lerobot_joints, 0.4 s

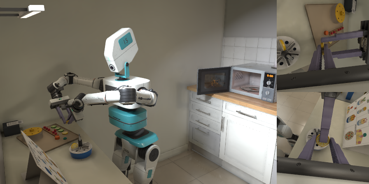R joints 107 61 -102 108 -47 59 -53, 433 -114 217, 0 71 -71, 100 0 0, 44. L joints 111 25 -108 102 -52 36 61, 433 -101 216, 1 -71 -70, 0 -70 71, 8. Torso joints 388. Base. Camera 1006 1203 778, -64 -72 -27, -74 67 -3
{"right_j1.pos": 107.1, "right_j2.pos": 60.6, "right_j3.pos": -102.5, "right_j4.pos": 108.1, "right_j5.pos": -46.6, "right_j6.pos": 59.0, "right_j7.pos": -53.4, "right_grip.pos": 34, "left_j1.pos": 111.4, "left_j2.pos": 25.4, "left_j3.pos": -107.6, "left_j4.pos": 102.0, "left_j5.pos": -51.9, "left_j6.pos": 36.4, "left_j7.pos": 60.5, "left_grip.pos": 6, "t1.pos": 387.8, "forward.pos": 0.0, "left.pos": 0.0, "turn_left.pos": 0.0}

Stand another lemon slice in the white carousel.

{"right_j1.pos": 107.6, "right_j2.pos": 61.3, "right_j3.pos": -101.9, "right_j4.pos": 107.8, "right_j5.pos": -46.1, "right_j6.pos": 60.5, "right_j7.pos": -53.9, "right_grip.pos": 45, "left_j1.pos": 111.9, "left_j2.pos": 26.4, "left_j3.pos": -107.1, "left_j4.pos": 102.5, "left_j5.pos": -51.4, "left_j6.pos": 37.4, "left_j7.pos": 60.2, "left_grip.pos": 4, "t1.pos": 387.8, "forward.pos": -0.1, "left.pos": 0.0, "turn_left.pos": 0.0}
